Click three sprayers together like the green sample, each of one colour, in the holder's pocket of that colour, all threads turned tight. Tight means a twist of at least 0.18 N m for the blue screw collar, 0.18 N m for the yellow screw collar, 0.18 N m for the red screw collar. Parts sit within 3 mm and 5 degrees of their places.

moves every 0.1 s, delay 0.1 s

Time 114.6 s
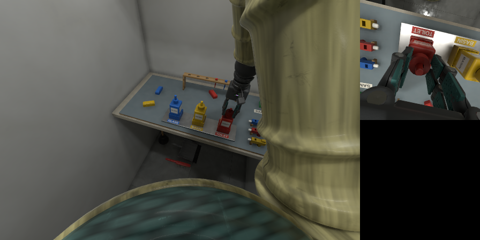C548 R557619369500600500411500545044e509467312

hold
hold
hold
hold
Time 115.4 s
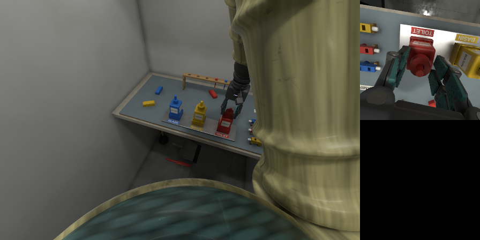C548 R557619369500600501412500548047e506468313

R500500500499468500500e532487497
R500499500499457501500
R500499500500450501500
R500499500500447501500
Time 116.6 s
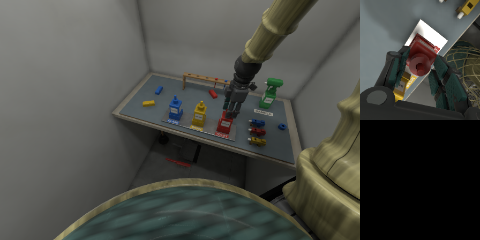C548 R557619369500600500507500400047e555457309

R501500499500448500500e542505498
R500500499499448500500
R499500500500447500500
R499499500500447500500e546511499
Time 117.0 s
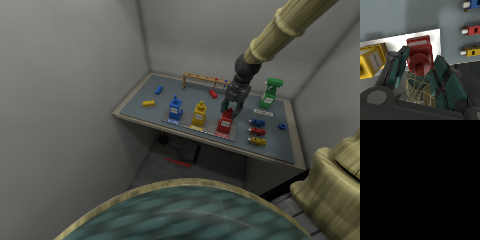C548 R557619369500600500577500436047e573459308

R500500500500448500500
R500500500500448500500
R500500500500448500500e548520499
R499499500500454500500
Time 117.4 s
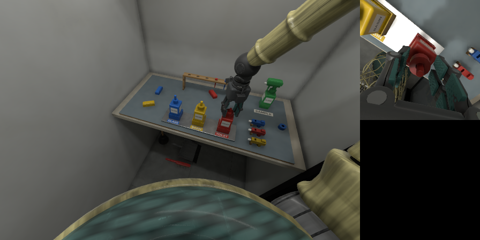C549 R557619369500600500599500511047e593465307

R500500500500463500479
R499500500500479500500
R499501499500496500500
R499501499500515500500e490495501
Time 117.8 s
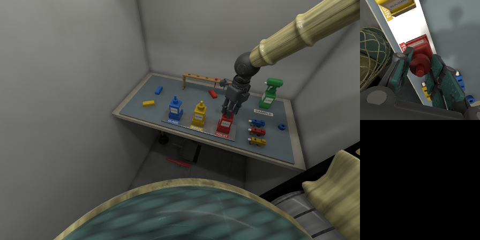C549 R557619369500600500585500553034e607472307

R499501499500531500500
R499501499499543500500
R499501499499550500504e457483502
R499501500500554500500
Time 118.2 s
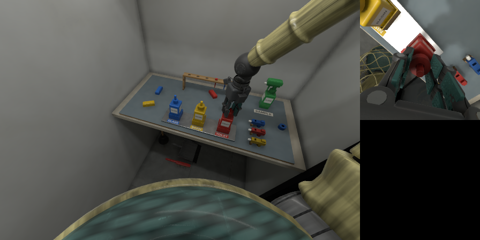C548 R557619369500600500600500505034e597467307

R500501499500554500500
R500501500500553500500e457489503
R499501500500553500500
R500501500500553500500
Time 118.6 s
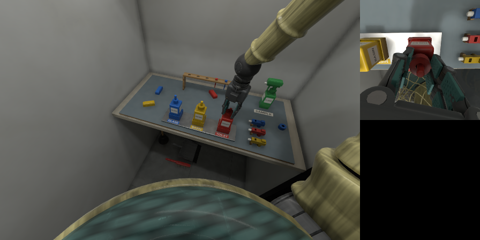C548 R557619369500600500573500431034e577460308

R499501500500553500500
R499501500500553500500e461498503
R500501499500553500500
R500501499500553500500
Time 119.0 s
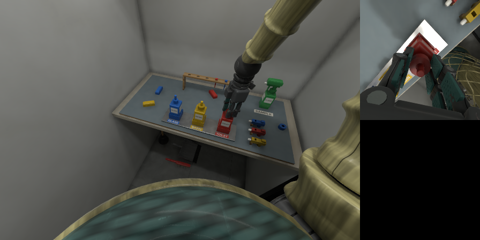C548 R557619369499600500501500400034e559458309

R500501500500554499500e459502504
R499501500500553499500
R500502499500552499500
R500502499500552499500
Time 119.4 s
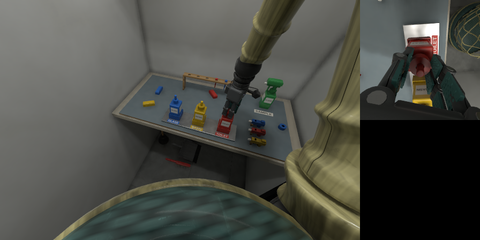C548 R557619369499600500428500431034e542458310

R499502500500552499500
R499502500500553499500e455512505
R500502499500552499500
R500502499500547500500
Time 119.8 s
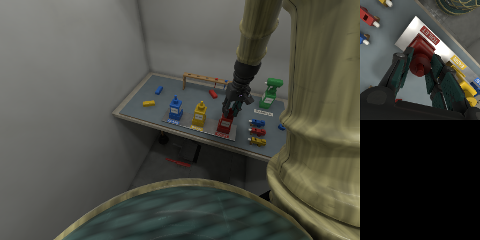C548 R557619369500600500400500503034e522462312

R500502499500538500513
R500502500500521499500
R500501500500507499500
hold
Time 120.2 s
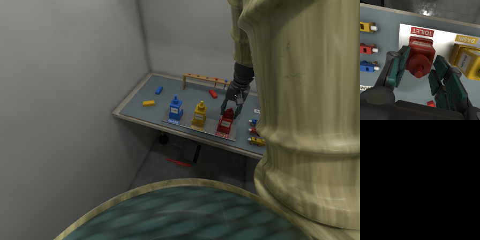C549 R557620369500600501412500547047e509467313

R500500499
hold
hold
hold
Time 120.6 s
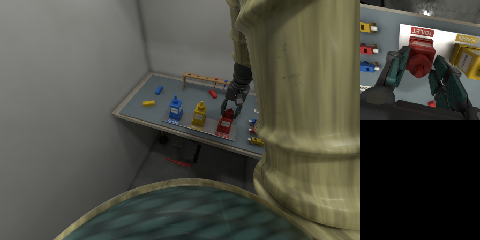C548 R557620369500600501412500547047e508467313

hold
R500499499500501500500
R500499500500499500500
R500500500500483500500
R500500500499465500500
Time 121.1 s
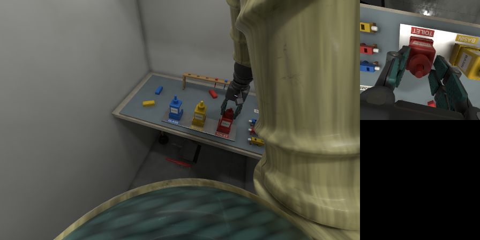C548 R557620369500600501410500544047e508467313

R500500499499453500500e543485496
R500499500500446501500
R500499500500443501500
R500500500500443500500
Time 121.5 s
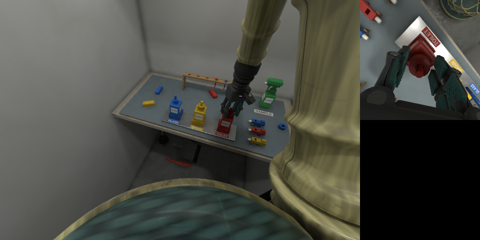C548 R557620369500600500404500472047e525461312

R499500500500444500500
R499499500500443501500e547494497
R500499500500443501500e548496497
R500500500500443500500
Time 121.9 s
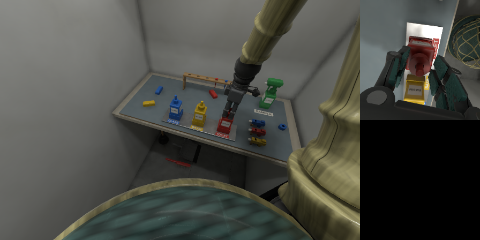C548 R557620369499600500460500408047e545458310

R500500500500443500500e543501498
R499499500500443500500e546503498
R500500500500444500500
R501500499499444500500e545508498
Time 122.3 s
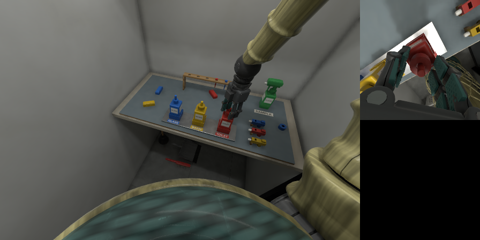C549 R557620369499600500535500406047e564458309

R499500500499443500500
R499499500500443500500e549512498
R500499500500443500500
R500500500500445500500e550518499
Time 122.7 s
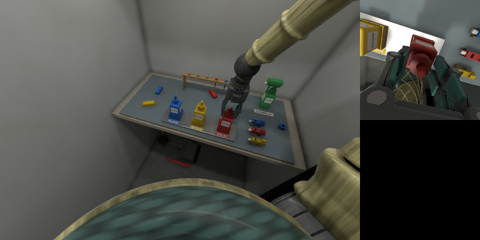C548 R557620369500600499597500477047e585462308

R500501500500450500500
R500500500500459500480
R499500500500477500500
R498500499500495500500
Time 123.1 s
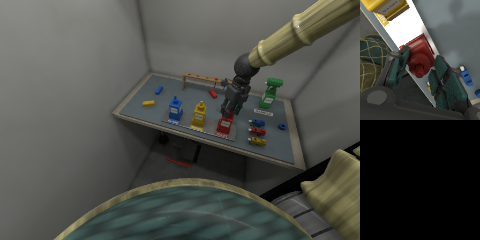C549 R557620369500600500590500543042e603470308

R499500499500515500500e489495501
R499501499500531500500
R499501500500543500500
R499501500500550500500e458484501
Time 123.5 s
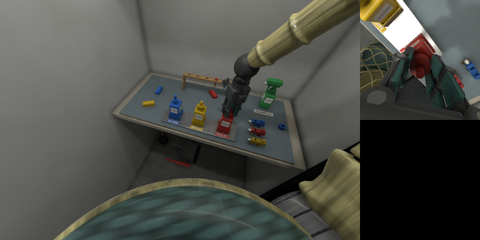C548 R557620369500600500599500516033e599468308

R499501500500553500500
R500501499500553500500
R500501500500554500500
R499501500500553500500e458492503
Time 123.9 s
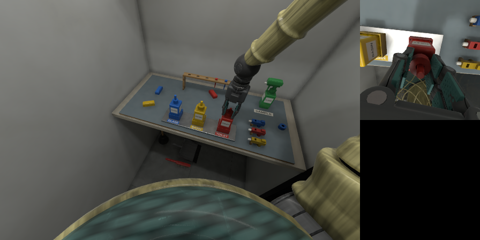C548 R557620369500600500580500441033e579461309

R500501500500554500500
R500501499501553500500e460496502
R499501499500553499500
R499501500500553499500
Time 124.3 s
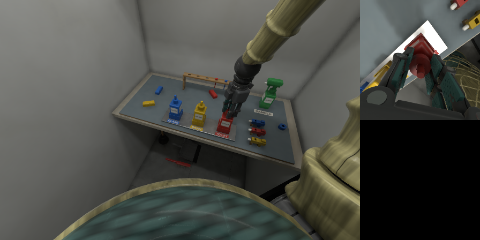C548 R557620369499600500512500401033e561458309

R499501500500552499500e461501504
R500501500500553500500
R501501499500553500500
R500501499500553499500
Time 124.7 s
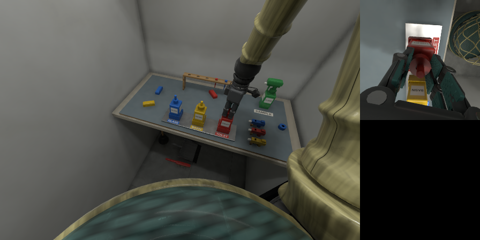C548 R557620369499600500437499423033e545458311

R499501499500553499500
R499502499500553499500e453511505
R500502499499553499500
R500502499499551499500e452516505
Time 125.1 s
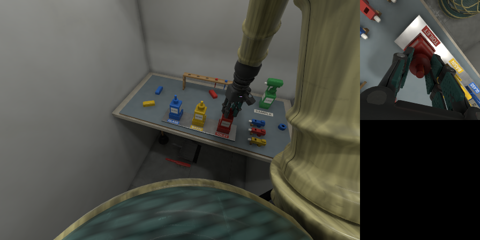C548 R557620369499600501400499492033e526461312

R499502499499546499500
R499502499499538499514e469513504
R500501499499522499500
hold
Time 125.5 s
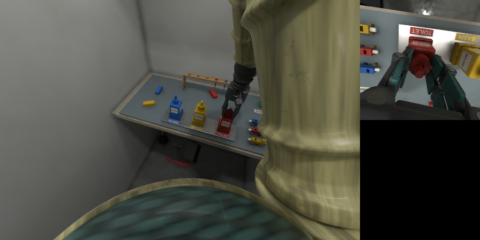C548 R557620369500600501415500553043e510467314

R500500500500501500500
R500500500500500500500
hold
hold
hold
